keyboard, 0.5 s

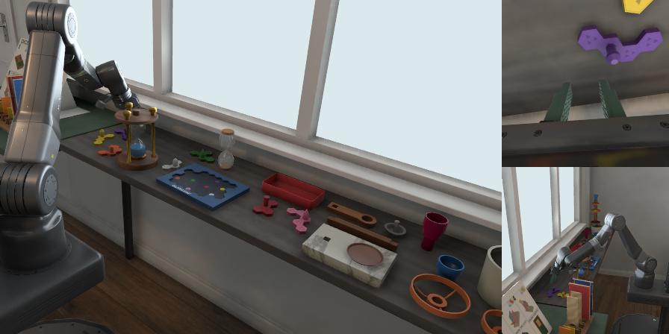R -394 541 1451, 29 90 31, -73 0 68, 36. Base. Camera 604, 4 43 90, 100 -9 0

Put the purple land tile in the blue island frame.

> a22 r10 s4 e1
